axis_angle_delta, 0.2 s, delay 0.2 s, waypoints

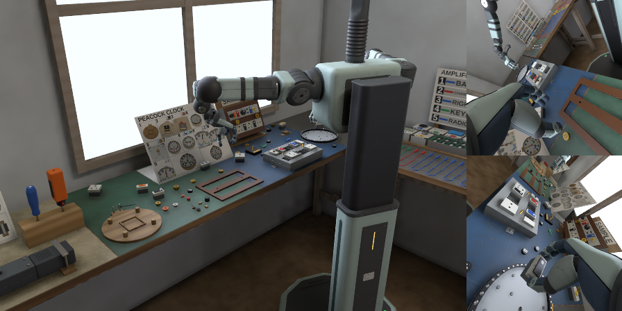R 580 -183 111, 0 1 -100, 7 100 1, 40, tips 12 13 104, 20 65 105, 5 65 105, -8 36 47. L 340 385 169, 0 -1 -100, -21 98 -1, 44, tips 12 -11 105, 20 -68 105, 5 -68 105, -8 -34 55. Base. Camera -1175 841 800, 87 -28 -40, -31 -95 -2

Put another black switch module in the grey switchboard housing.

right position: 0.1 0.1 0.0; rotation: -0.79 0.61 -0.09 0.4; gripper: 2.4; thumb: 0.2 2.6 -0.6; index: -0.1 -1.3 -0.2; middle: 0.0 -1.2 -0.3; ring: 0.0 0.0 0.0
left position: 8.3 4.5 -6.4; rotation: 0.03 0.00 1.00 9.8; gripper: 5.8; thumb: 0.0 0.7 0.0; index: 0.0 -0.7 0.0; middle: 0.0 -0.7 0.0; ring: 0.0 0.0 0.0
base: 0.0 0.0 0.0
